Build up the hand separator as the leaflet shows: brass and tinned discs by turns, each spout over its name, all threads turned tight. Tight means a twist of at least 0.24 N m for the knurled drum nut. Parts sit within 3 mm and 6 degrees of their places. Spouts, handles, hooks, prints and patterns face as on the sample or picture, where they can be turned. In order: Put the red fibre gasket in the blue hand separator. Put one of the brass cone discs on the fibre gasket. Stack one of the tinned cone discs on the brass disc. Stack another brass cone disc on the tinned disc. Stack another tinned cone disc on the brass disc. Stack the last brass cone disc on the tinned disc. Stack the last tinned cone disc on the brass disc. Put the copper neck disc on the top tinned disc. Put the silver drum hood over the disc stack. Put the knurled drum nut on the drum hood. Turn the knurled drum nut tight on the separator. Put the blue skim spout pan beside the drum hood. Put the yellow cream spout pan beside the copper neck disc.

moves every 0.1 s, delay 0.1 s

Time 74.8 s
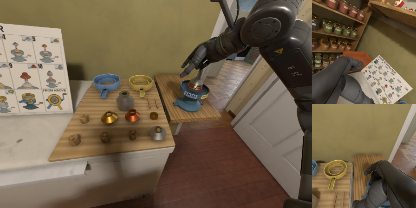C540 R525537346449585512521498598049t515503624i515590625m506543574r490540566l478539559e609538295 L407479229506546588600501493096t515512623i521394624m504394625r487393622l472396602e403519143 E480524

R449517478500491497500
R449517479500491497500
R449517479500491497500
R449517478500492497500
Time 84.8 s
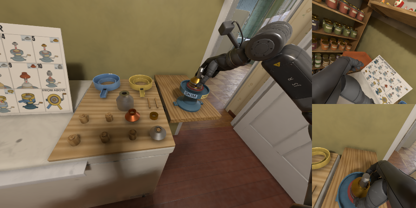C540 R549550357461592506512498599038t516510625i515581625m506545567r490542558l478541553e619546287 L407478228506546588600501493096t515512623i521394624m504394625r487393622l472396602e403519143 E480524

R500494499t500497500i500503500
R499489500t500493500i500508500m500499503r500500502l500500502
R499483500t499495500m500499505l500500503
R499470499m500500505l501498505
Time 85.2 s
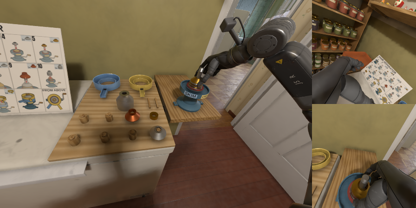C540 R548546357461592506512498599047t515504625i515588625m506544569r490542560l478541555e617545288 L407478228506546588600501493096t515512623i521394624m504394625r487393622l472396602e403519143 E480524

R498462496500499500500m500500504r500500502l501498503
R493463491500496501500m500500503l501499503
R488474485500494501500r500500502
R482492478500490502500r500500502e500495498
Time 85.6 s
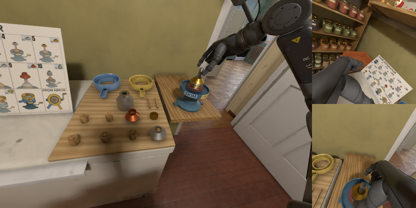C540 R546534354460591505508499600049t515503625i515590625m506544574r490542562l479539559e614540291 L407478228506546588600501493096t515512623i521394624m504394625r487393622l472396602e403519143 E480524

R476506471499487502500
R471520465499484503500r500500502
R468527461499483503500
R468531460499482503500r500499501
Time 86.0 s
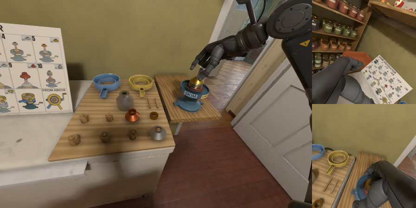C540 R536540341457590496488499599049t515503625i515590625m506544574r490542564l479539559e617542288 L407478228506546588600501493096t515512623i521394624m504394625r487393622l472396602e403519143 E480524

R467531460499482503500r500499501
R467531460499482503500
R467532460499482503500r500499501
R467532460499482504500
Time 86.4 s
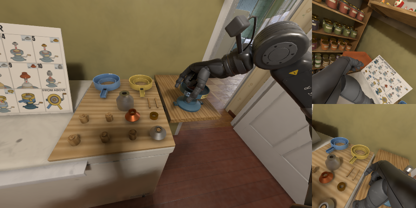C540 R525550327456589486468499595049t515503625i515590625m506544574r490541565l479539559e619546287 L407478228506546588600501493096t515512623i521394624m504394625r487393622l472396602e403519143 E480524

R467532461498482504500e502505499
R469531463498483503500e498504503
R472530467499485502500
R479526476500489502500
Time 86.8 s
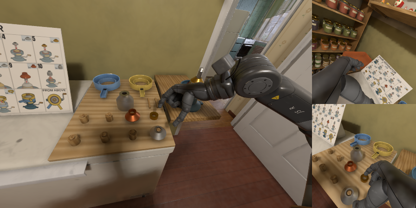C540 R512563312457586474447499585049t515503625i515590625m506544574r490540566l479539559e619548287 L407478228506546588600501493096t515512623i521394624m504394625r487393622l472396602e403518143 E480524

R487519485500493502500
R495511493
hold
hold
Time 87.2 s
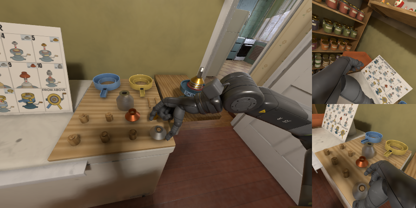C540 R508569306458586470440498580049t515503625i515590625m506544574r490540566l479539559e618551288 L407478228506546588600501493096t515512623i521394624m504394625r487393622l472396602e403518143 E480524

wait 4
R500499501
hold
hold
hold
R501503500
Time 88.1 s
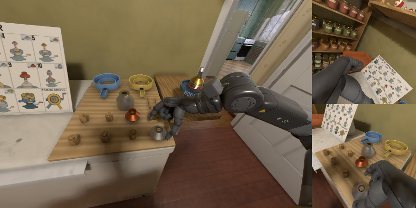C540 R508569306458586470440498580049t515503625i515590625m506544574r490540566l479539559e618551288 L407478228506546588600501493096t515512623i521394624m504394625r487393622l472396602e403518143 E480524

R501507500
R501512499499500499500
R500515499
R500514500
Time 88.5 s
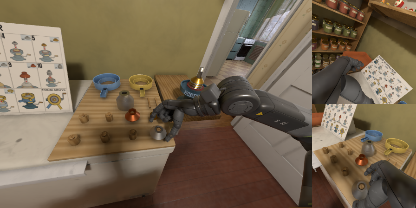C540 R508573306458586470440499580049t515503625i515590625m506544574r490540566l479539559e619551288 L407478228506546588600501493096t515512623i521394624m504394625r487393622l472396602e403518143 E480524

R500510500
R500506500
hold
hold
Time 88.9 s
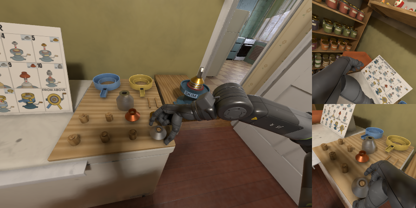C540 R508577306458586470440499580049t515503625i515590625m506544574r490540566l479539559e619553287 L407478228506546588600501493096t515512623i521394624m504394625r487393622l472396602e403518143 E480524

hold
Rt500504500i500494500
Rt500510500i500489500
Rt500511500i500488500
Rt500510500i500495500
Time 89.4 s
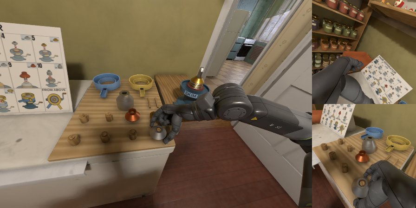C540 R508577306458586470440499580037t515510625i515581625m506544574r490540566l479539559e619553287 L407478228506546588600501493096t515512623i521394624m504394625r487393622l472396602e403518143 E480524

Rt500498500i500499500
Rt501502500i501495500m500500499r500500499l500500499
Rt501503500i501493500m500500497r500500497l500500497
Rt501505499
Rt500506499m500500497r500500497
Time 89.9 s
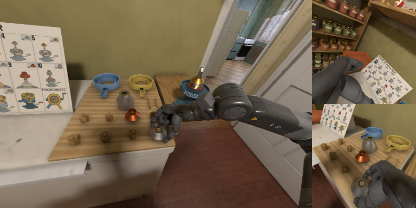C540 R508577306458586470440499580036t515510625i515579626m506544573r490540565l479539558e619553287 L407478228506546588600501493096t515512623i521394624m504394625r487393622l472396602e403518143 E480524

Rt500507499i500494499m500500497r500500497l500500498
Rm500500497l500501498
R500498500m500500497r500501498l500501498
R500492500
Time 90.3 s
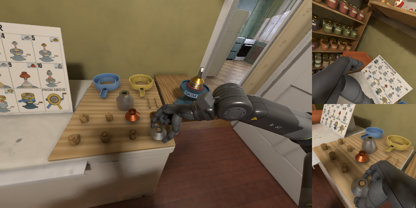C540 R508577306458586470440499580036t515511624i515579625m506544569r491540561l478540555e619553287 L407478228506546588600501493096t515512623i521394624m504394625r487393622l472396602e403518143 E480524

R501483501
R504472503500502500500m500500499r499501499l500500499
R507463507501504500500
R511459513501508500500
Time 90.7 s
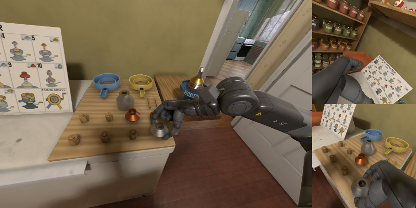C540 R509571307458586470441499581036t515511624i515579625m506544567r490541560l478540554e619551288 L407478228506546588600501493096t515512623i521394624m504394625r487393622l472396602e403518143 E480524

R515459518500511500500e499487499
R521462524500514500500e501488496
R524465528500516500500e503490495
R527470530500517500500
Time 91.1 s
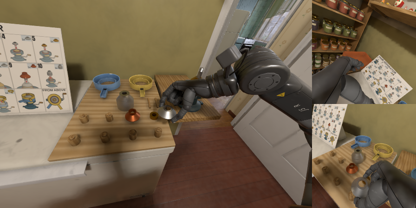C540 R514556314455586476452499588036t515511624i515579625m506544566r490542559l478540553e618547287 L407478228506546589600501493096t515512623i521394624m504394625r487393622l472396602e403519143 E480524

R527472532500518500500
R528475533500519500500t499506500
R528477534500520500500
R529478534501520500500
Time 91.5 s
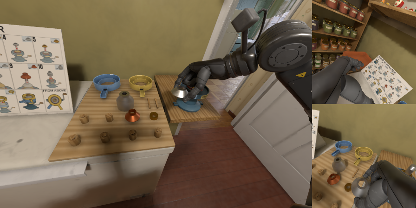C540 R524545326450586488474499597036t515511624i515579625m506544566r490542559l478540553e619545286 L407479229506546588600501493096t515512623i521394624m504394625r487393622l472396602e403519143 E480524

R529479533501520499500
R528480533501519499500
R527481532500519500500
R526483531500518500500
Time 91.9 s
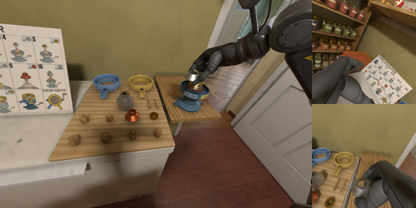C540 R535537340449586501500498600036t514510624i515579625m506544566r490542559l478540553e618543287 L407479229506546589600501493096t515512623i521394624m504394625r487393622l472396602e403519143 E480524

R525486529500518500500e494491504
R522490527501516499500e495491503
R519494523501514499500
R513501516501510499500
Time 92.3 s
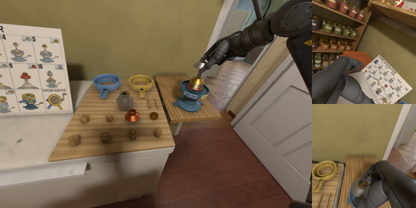C540 R545532352451586513523499597036t514511624i515579625m506544566r490542559l478540553e616540289 L407479229506546588600501493096t515512623i521394624m504394625r487393622l472396602e403519143 E480524

R508506510500506500500
hold
R501502501
hold
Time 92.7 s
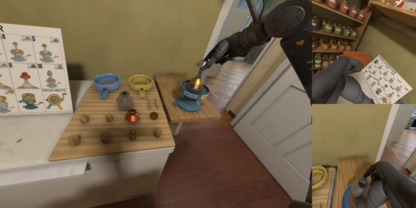C540 R549533357452586518533498595036t514511624i515579625m506544566r490542559l478540553e616540289 L407478229506546588600501493096t515512623i521394624m504394625r487393622l472396602e403519143 E480524

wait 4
R499500499
hold
hold
hold
R500503500500500501500
R500508500499500502500t502506500
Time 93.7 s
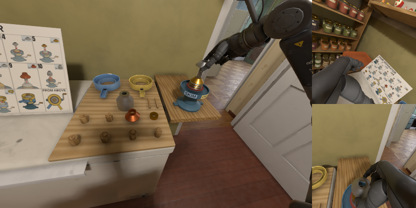C540 R549534357453586518533498595036t514511624i515579625m506544566r490542559l478540553e616541289 L407478229506546588600501493096t515512623i521394624m504394625r487393622l472396602e403519143 E480524

R500513500
R500514500
R500515500
R500517500t499507500
